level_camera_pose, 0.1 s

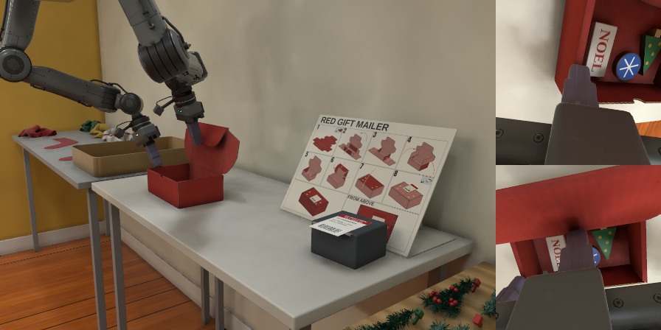R -160 214 1379, 24 96 17, 57 0 -82, 0. L -302 296 1439, 38 92 -11, 54 -32 -78, 0. Base. Camera 392, 0 21 98, 100 0 0
R460554595524596517557500418000 L424574610538592489554468422000 B500500500

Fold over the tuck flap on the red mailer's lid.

R460554594524596517557500418000 L424575610538592490554469422011
